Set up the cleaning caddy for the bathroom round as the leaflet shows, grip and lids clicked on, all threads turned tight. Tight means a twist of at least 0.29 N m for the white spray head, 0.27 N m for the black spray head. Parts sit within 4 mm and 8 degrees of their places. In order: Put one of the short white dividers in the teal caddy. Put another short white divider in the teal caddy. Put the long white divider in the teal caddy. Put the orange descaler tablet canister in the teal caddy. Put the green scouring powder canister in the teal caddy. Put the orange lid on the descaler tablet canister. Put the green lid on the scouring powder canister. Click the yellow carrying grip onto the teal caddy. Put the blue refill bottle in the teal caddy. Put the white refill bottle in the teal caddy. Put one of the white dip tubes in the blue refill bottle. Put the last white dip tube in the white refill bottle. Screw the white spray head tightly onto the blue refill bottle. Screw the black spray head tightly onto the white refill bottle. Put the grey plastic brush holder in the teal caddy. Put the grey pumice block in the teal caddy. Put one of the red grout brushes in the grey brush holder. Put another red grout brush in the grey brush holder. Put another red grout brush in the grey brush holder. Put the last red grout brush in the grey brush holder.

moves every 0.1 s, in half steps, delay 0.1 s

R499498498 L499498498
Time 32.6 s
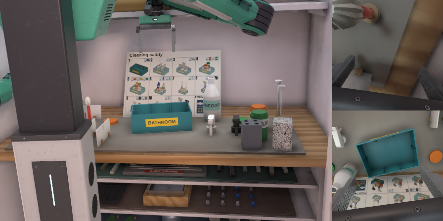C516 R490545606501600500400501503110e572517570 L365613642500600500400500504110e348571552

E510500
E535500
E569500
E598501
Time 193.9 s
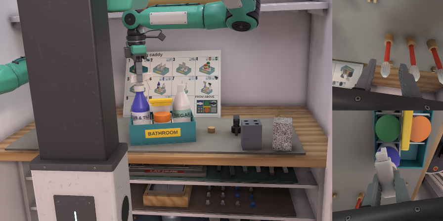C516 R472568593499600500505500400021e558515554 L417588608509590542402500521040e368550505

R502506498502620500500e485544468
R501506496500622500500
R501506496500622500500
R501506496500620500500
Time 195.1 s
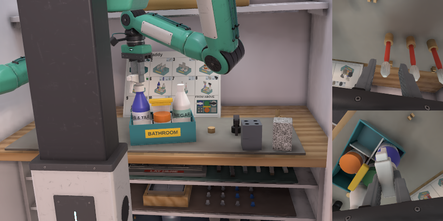C516 R472569593500600501440499580021e537542530 L417588608509590542402500521040e368550505

R502506498500598500500
R502506498500562500500
hold
R503506495500506500500
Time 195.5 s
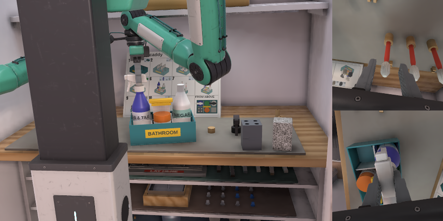C516 R472569593500600501492499600021e529545524 L417588608509590542402500521040e368550505

hold
hold
R501496496e505496505
R501488496500494500500
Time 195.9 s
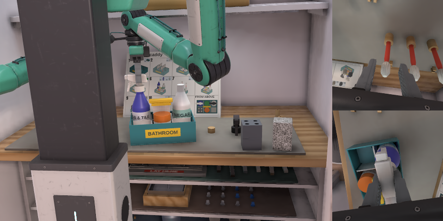C516 R472569593500600501492499600021e530545524 L417588608509590542402500521040e368550505

R502488498500462500500
R500492498500426500500
R502496498500400500500
R502498498500388500500e560462548
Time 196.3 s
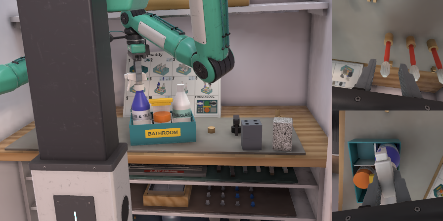C516 R472567592500600501458499591021e537541530 L417588608509590542402500521040e368550505

R504498497500384500500
R502498498498382500500
R502498498498382502500
R502498498500382502500
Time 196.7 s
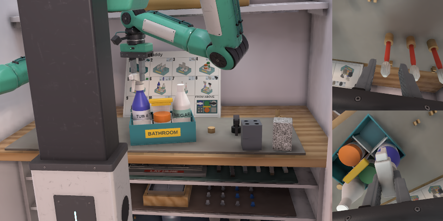C516 R472567592500600501404500529021e548533539 L417588608509590542402500521040e368550505

R502496498500382500500
R502496498500382500500
R502498498500384500500
R502498498500382500500
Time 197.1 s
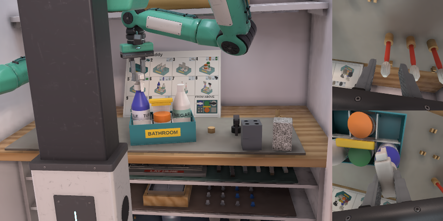C516 R472567592499600501415500448021e555524547 L417588608509590542402500521040e368550505

R500498498500382500500
R500498500500382500500
R502498500500380500500
R502496498500382500500e513450534
